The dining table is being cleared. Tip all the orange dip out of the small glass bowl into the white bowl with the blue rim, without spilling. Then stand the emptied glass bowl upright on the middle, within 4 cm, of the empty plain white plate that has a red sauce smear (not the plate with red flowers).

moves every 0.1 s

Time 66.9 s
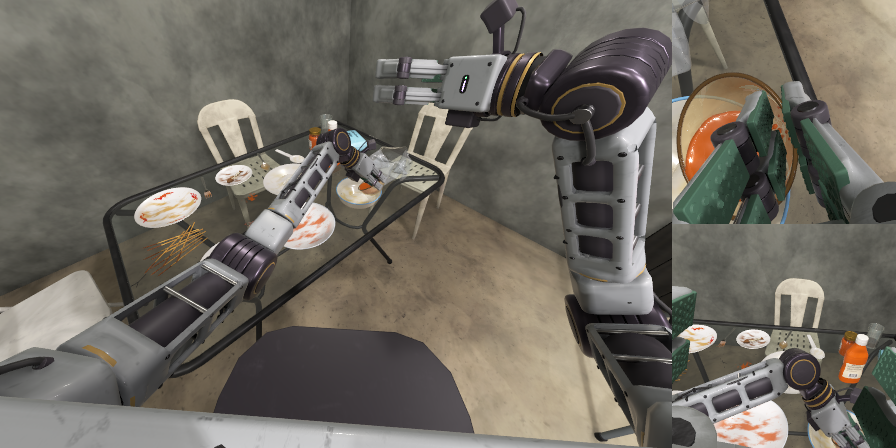C547 R523524354434518573575521562112e612594283 L532615415567570523557470424010e451592311

L494494505494495488500
L494493505494494488500
L494491505495494487500
L493490504495495487500
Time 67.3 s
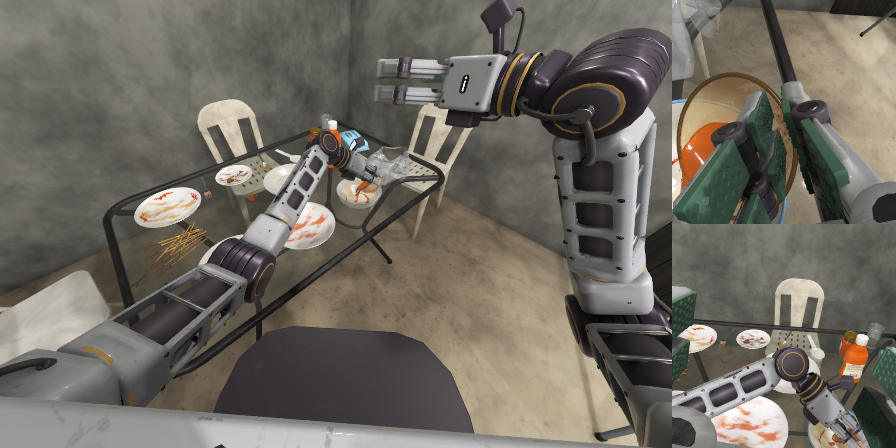C547 R523524354434518573575521562112e612594283 L530613417576560523557455431010e450594310

L492491504495495487500
L492491504495495487500
L492492504495494487500
L491492504496494487500
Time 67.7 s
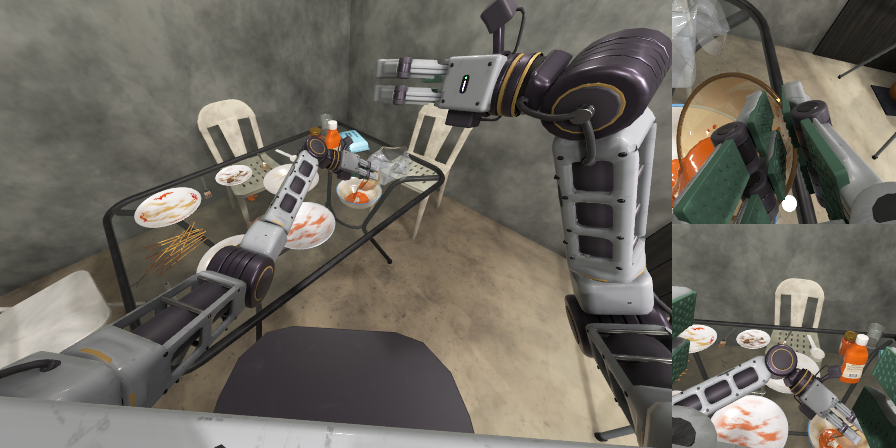C547 R523524354434518573575521562112e613594283 L527610419585546525551439440010e449597308

L491493503496495487500
L490494503496495486500
L490494503496494485500
L489494502497494485500
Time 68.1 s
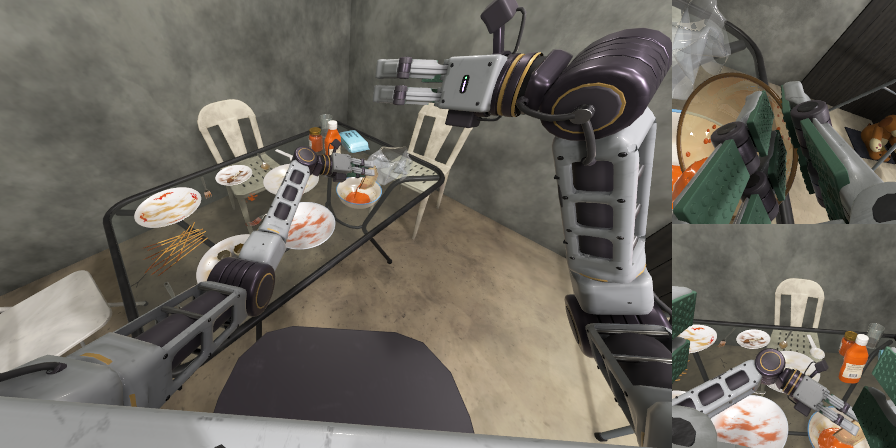C547 R523524354434518573575521562112e613594283 L524608421591530530542425448010e449601305

L488494502497494484500
L487494502497494484500e500509493
L486495502497493483500
L486495501497493483500
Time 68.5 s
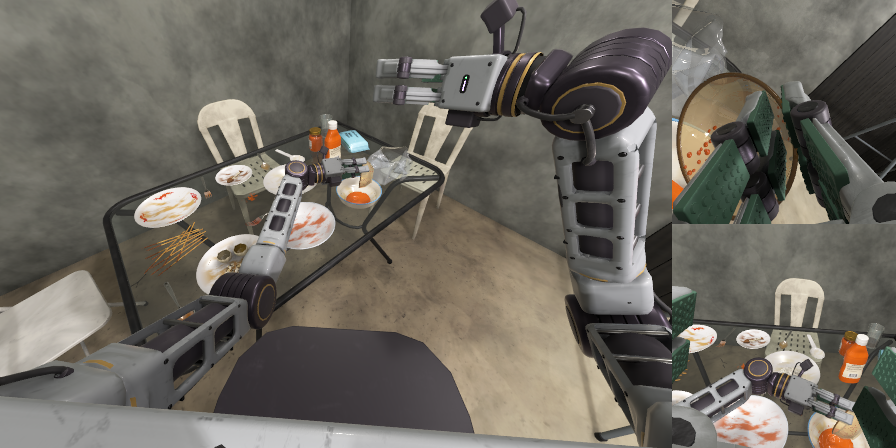C547 R523524354434518573575521562112e613594283 L518606423592506539525414456010e450606301

L487495500498494483500
L488496500499494484500
L488498499499494486500
L491498498499496489500
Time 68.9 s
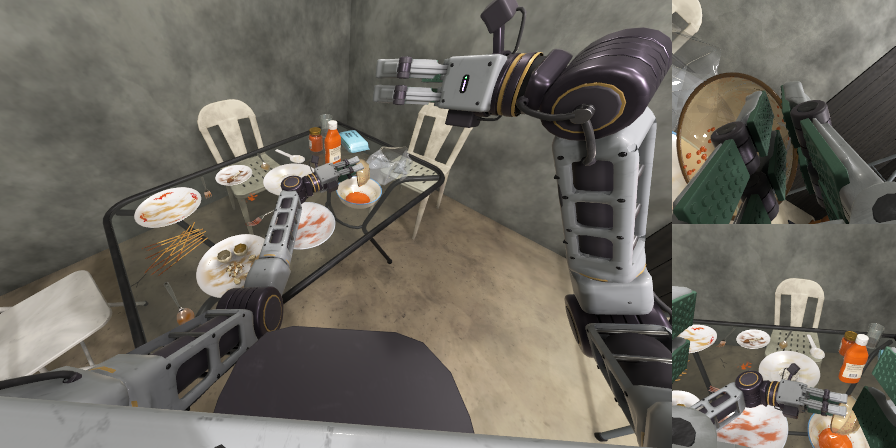C547 R523524354434518573575521562112e613594283 L513606423587488547509409460010e454611295

L493498499500497492500
L496498499500498495500
hold
hold
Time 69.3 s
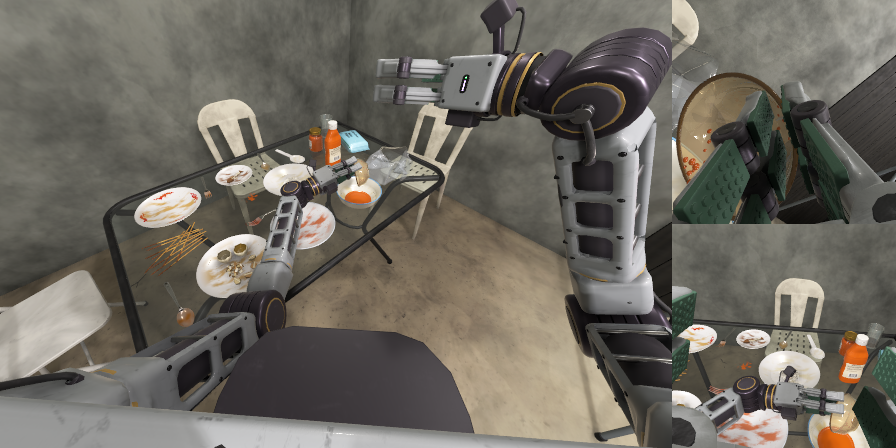C547 R523524354434518573575521562112e613594283 L512606423585483549504408460010e455612294

L500498499501502503500
L501498498503503507500
L502498497505503510500
L504498496506504512500
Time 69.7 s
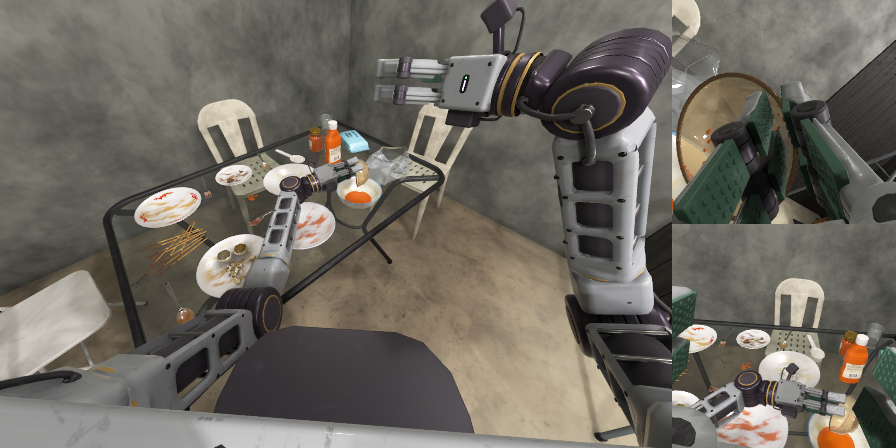C547 R523524354434518573575521562112e613594283 L513606423589490545513412455010e453611295

L503498497507505515500
L503498497507505516500
L504499496507505516500
L504500496507505516500
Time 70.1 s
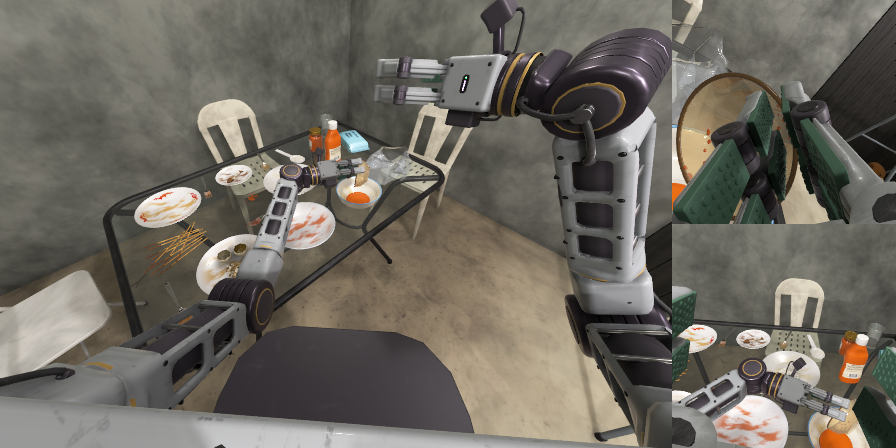C547 R523524354434518573575521562112e613594283 L515606422592508538529422445010e449609299

L503500496507505516500
L502501495507505516500
L499500493508506516500
L495501491508506516500
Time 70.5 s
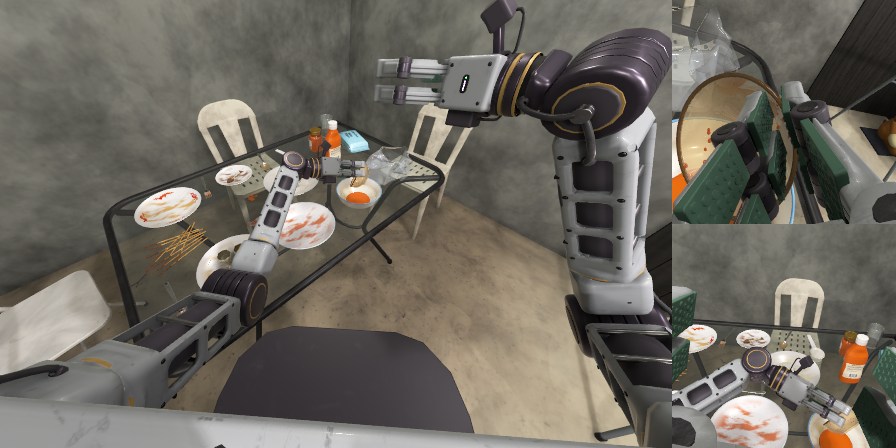C547 R523524354434518573575521562112e613594283 L515607420591527532542438434010e445606302

L490501487507505515500
L486501483507505515500
L482502480507506516500
L479502479507506516500
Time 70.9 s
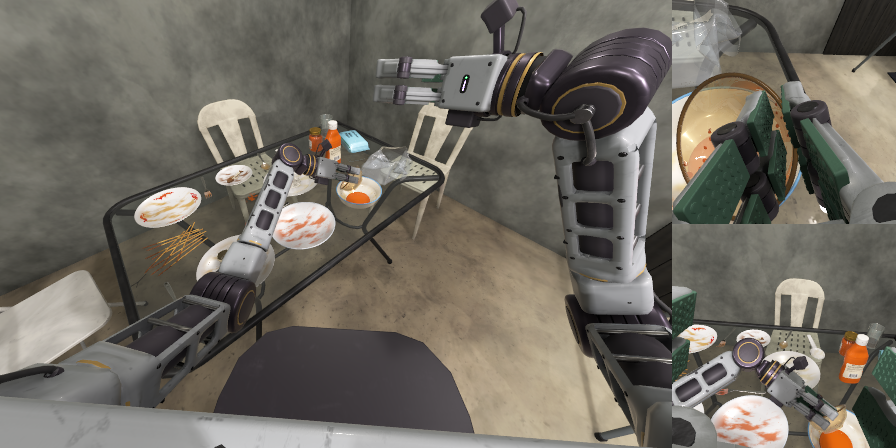C547 R523524354434518573575521562112e613594283 L509609413584545530550456425010e439609301

L476502477507505516500
L474503475507505516500e473507493
L472502474507506515500
L470503473507506515500
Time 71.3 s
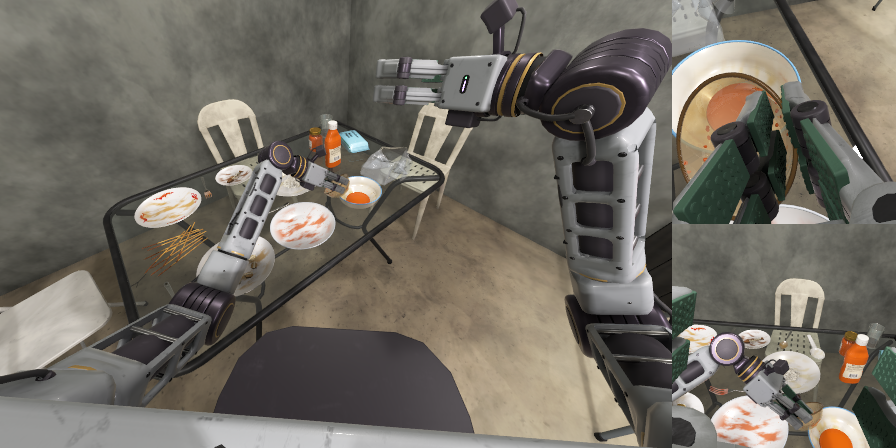C547 R523524354434518573575521562112e613594283 L498611402574561530552477418010e427613297

L469503473507506516500
L469503473507506516500
L470504474507506516500
L471505475507506516500
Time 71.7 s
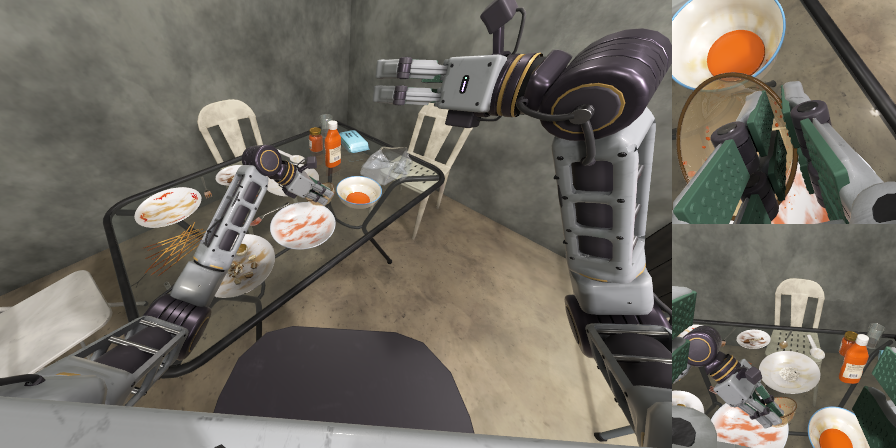C547 R523524354434518573575521562112e613595283 L485613391560574532548499412010e415616291

L473508477507506516500
L475513478506505516500
L477517481506505516500
L480520484507505515500
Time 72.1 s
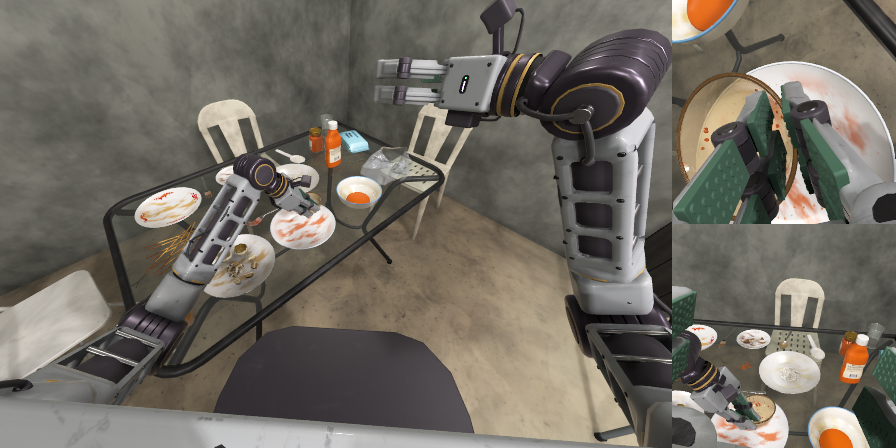C547 R523524354434518573575521562112e613595283 L475620383543583536539519410010e404616285

L485525487506505513500
L489530490504503509500e486502487
L494530495502501505500
L497527498
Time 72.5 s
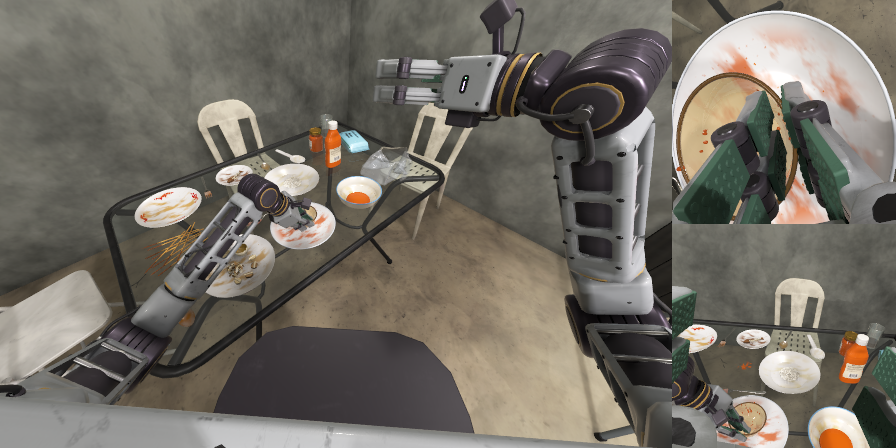C547 R523524354434518573575521562112e613594283 L471631380535585539533528410010e398618279

L500519499
L500511499
L500504499
L500500499
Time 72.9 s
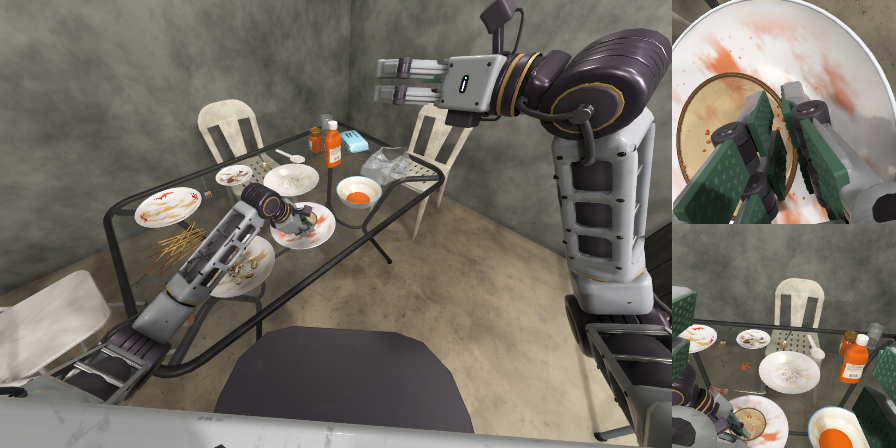C547 R523524354434518573575521562112e613594283 L471638380535585539533528410010e398619277

hold
hold
hold
hold
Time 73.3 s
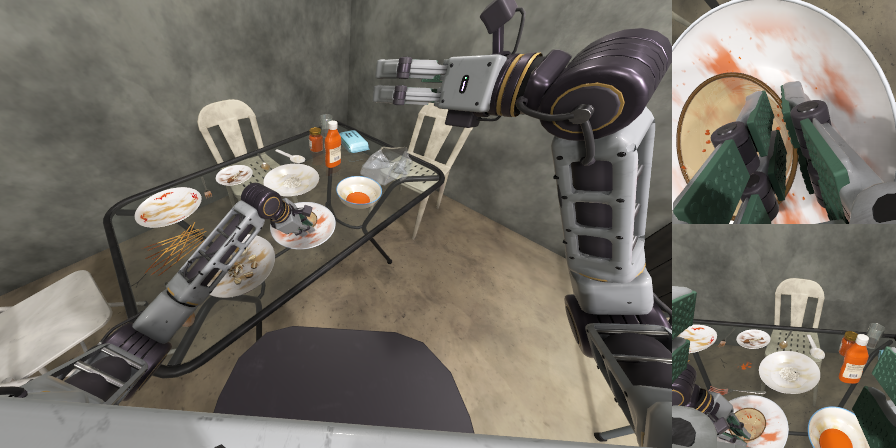C547 R523524354434518573575521562112e613594283 L471638380535586539533528410010e398619277

L501498499
hold
hold
hold
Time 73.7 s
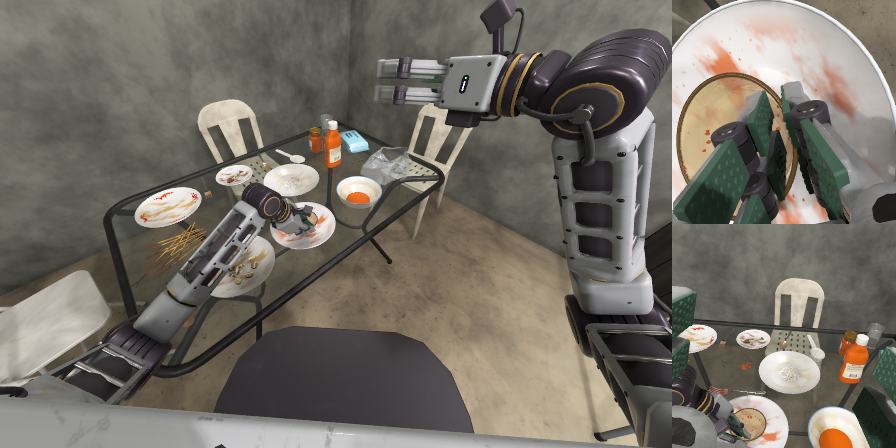C547 R523524354434518573575521562112e613594283 L471638380535586539533528410010e398619277

L500499499500500500517
hold
hold
hold
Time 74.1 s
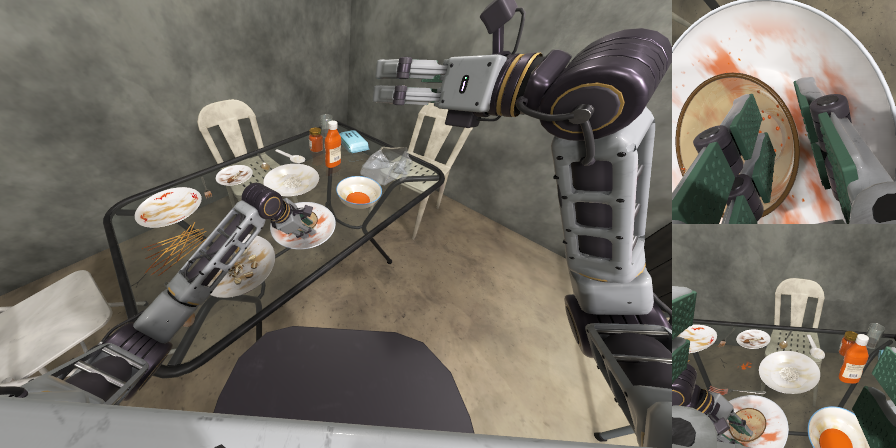C547 R523524354434518573575521562112e613594283 L471638380535586538533527410027e398619277

hold
hold
L498494498
L496488495
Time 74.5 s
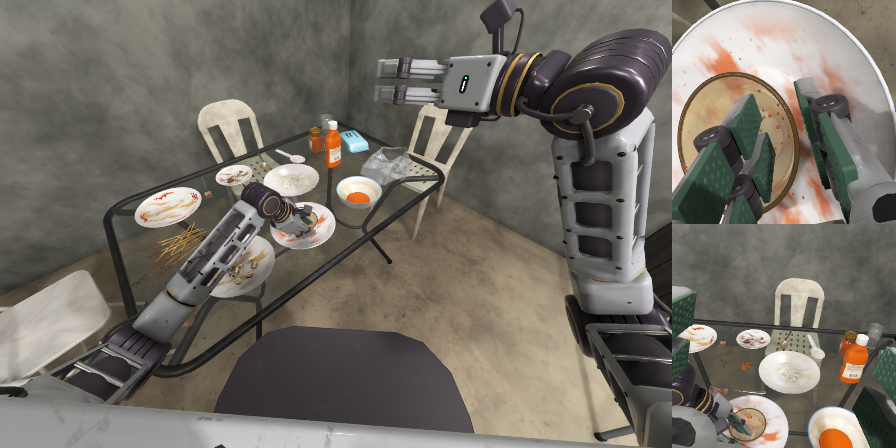C547 R523524354434518573575521562112e613594283 L470637379535586538533527410027e398619277

L492480491500500500540
L490472488500500500540
L488466487500500500540e488492502
L487461486500500500540
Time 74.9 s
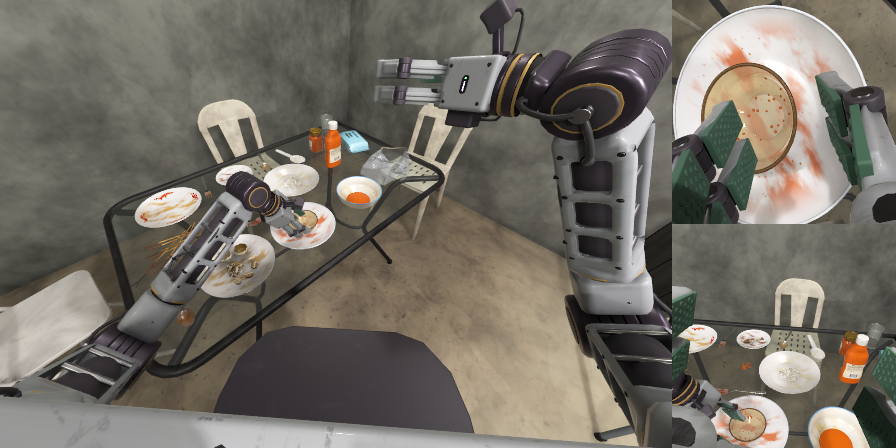C547 R523524354434518573575521562112e613595283 L467627375535585539533528410055e394617277

L487461486500500500540
L490464487500501500537
L492470490
L493477494
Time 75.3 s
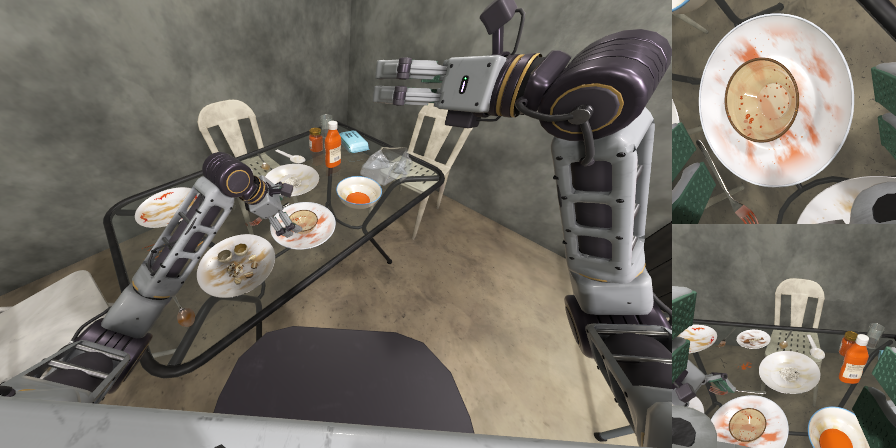C547 R523524354434518573575521562112e613595283 L462612370535585539532528410112e391614278

L496485496
hold
hold
hold
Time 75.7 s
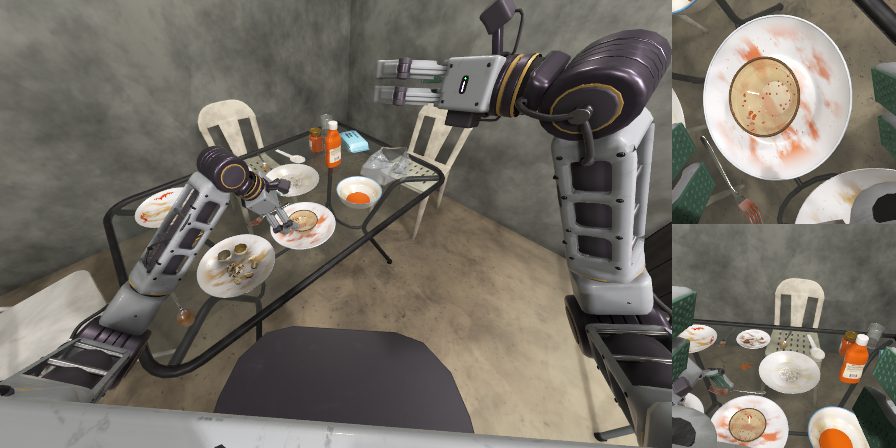C547 R523524354434518573575521562112e613595283 L461608369535585539532528409112e390613279

hold
hold
hold
hold
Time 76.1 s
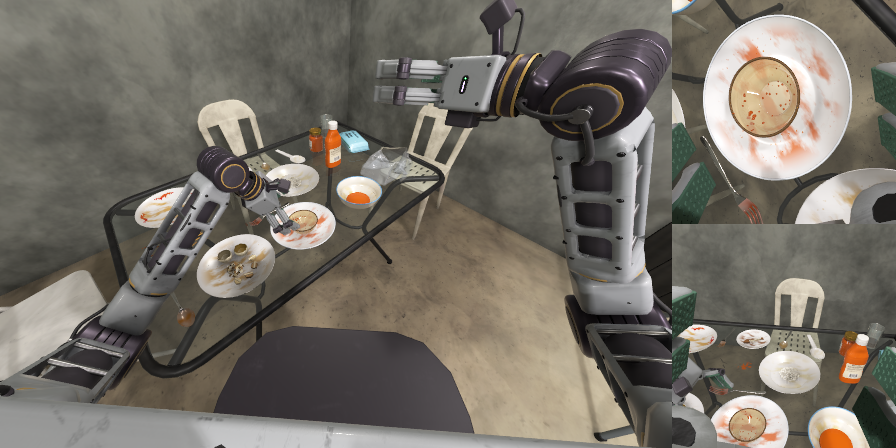C547 R523524354434518573575521562112e613595283 L462608369535585539532528409112e390613279

hold
hold
hold
hold
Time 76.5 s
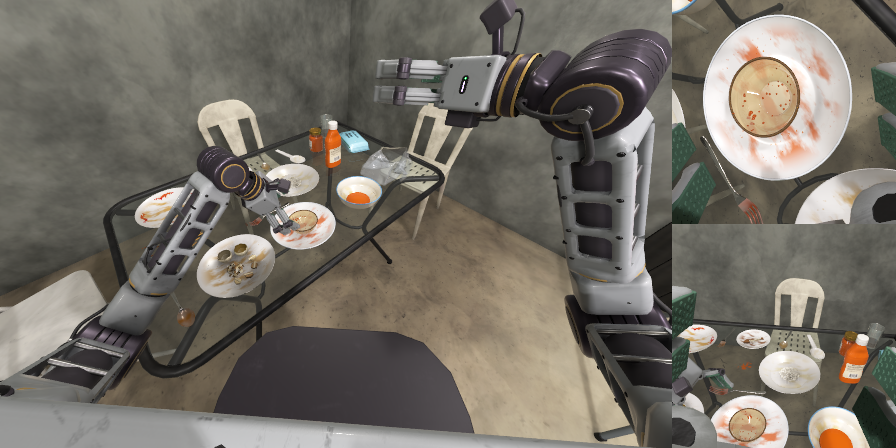C547 R523524354434518573575521562112e613595283 L462608369535585539532528409112e390613279

hold
hold
hold
hold
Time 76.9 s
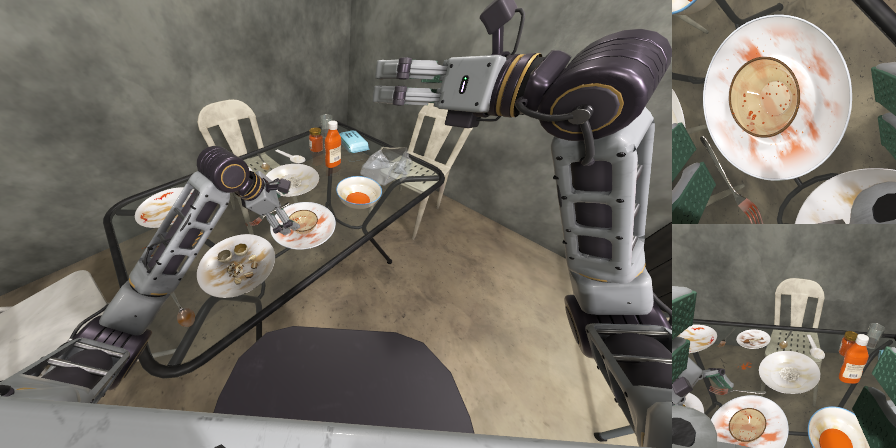C547 R523524354434518573575521562112e613595283 L462608369535585539532528409112e390613279

done
